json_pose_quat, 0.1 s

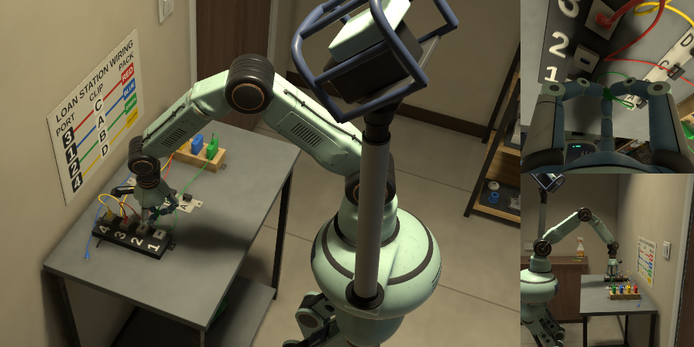R 503 110 57, -1 -14 -99, -1 -99 14, 14, tips 0 -15 131, 13 6 132, -14 7 132. Base. Camera -126 1169 1435, 22 -68 -70, -93 -36 5
{"arm": {"position": [0.503, 0.110, 0.057], "rotation": [0.069, 0.998, -0.007, -0.006], "gripper": 0.014, "thumb": [0.000, -0.015, 0.131], "index": [0.013, 0.006, 0.132], "middle": [-0.014, 0.007, 0.132]}, "base": [0.000, 0.000, 0.000]}

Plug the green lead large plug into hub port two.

{"arm": {"position": [0.506, 0.111, 0.056], "gripper": 0.000, "index": [0.009, 0.005, 0.130], "middle": [-0.010, 0.006, 0.130]}}
